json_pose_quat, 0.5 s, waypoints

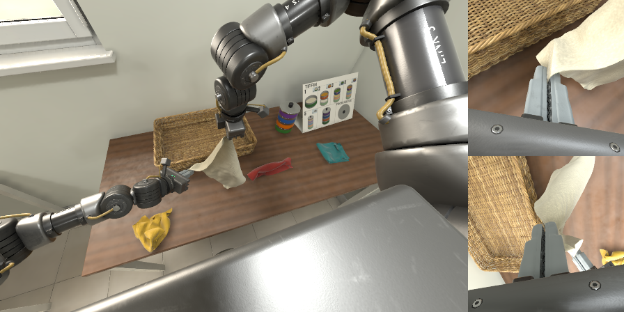R 490 -135 381, 28 -1 -96, -96 5 -28, 2. L 518 41 182, 54 -61 -57, -75 -66 -1, 2. Base. Camera 120 -23 785, 56 -19 -81, -32 -95 0
{"right": {"position": [0.490, -0.135, 0.381], "rotation": [0.096, -0.683, 0.717, -0.101], "gripper": 0.002}, "left": {"position": [0.518, 0.041, 0.182], "rotation": [0.187, 0.806, -0.369, 0.424], "gripper": 0.002}, "base": [0.000, 0.000, 0.000]}

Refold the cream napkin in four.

{"right": {"position": [0.498, -0.147, 0.370], "gripper": 0.000}, "left": {"position": [0.523, 0.069, 0.213], "rotation": [0.174, 0.794, -0.469, 0.346], "gripper": 0.000}, "base": [0.000, 0.000, 0.001]}
